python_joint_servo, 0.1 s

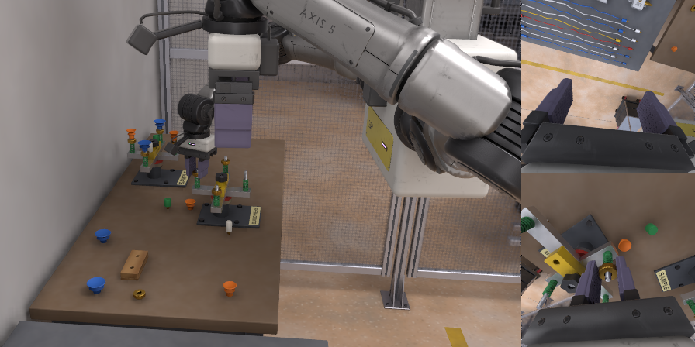R joints 92 59 -118 106 -96 65 -17, 477 -342 984, 0 0 -100, 90 -43 0, 25. L joints 153 72 -122 106 115 -112 34, 380 440 1387, 0 0 -100, 0 -100 0, 94. Torso joints 448. Base. Camera 379 1058 1592, -5 -92 -40, -100 4 4
right.servo_j([1.606, 1.026, -2.052, 1.846, -1.683, 1.127, -0.289])
right.gripper.move(0.025)
left.servo_j([2.665, 1.256, -2.124, 1.855, 2.015, -1.962, 0.596])
left.gripper.move(0.094)
torso.move(0.448)
base.move(0.000, 0.000, 0.000)

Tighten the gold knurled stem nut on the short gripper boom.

right.servo_j([1.586, 1.027, -2.025, 1.842, -1.685, 1.146, 0.230])
right.gripper.move(0.000)
left.servo_j([2.664, 1.257, -2.125, 1.856, 2.014, -1.961, 0.596])
